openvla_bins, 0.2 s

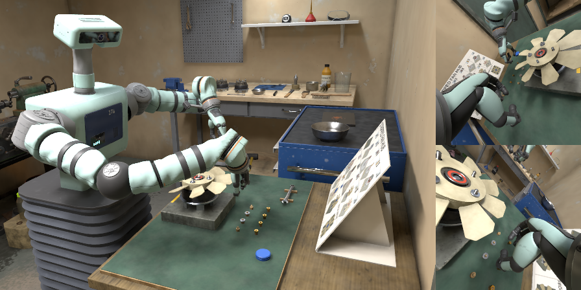R 66 139 1044, 4 94 33, 41 -31 86, 14, tips 14 21 91, 14 58 92, 5 37 62. L 0 -10 1239, 3 95 32, -54 -25 80, 14, tips 14 -21 91, 14 -58 91, 5 -37 62. Base. Camera 583, -4 -95 -32

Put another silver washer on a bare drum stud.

133 157 138 129 122 125 44 128 128 128 128 128 128 128 128 128 128 128 128 128 128 128 46 128 128 128 128 128 128 128 128 128 128 128 128
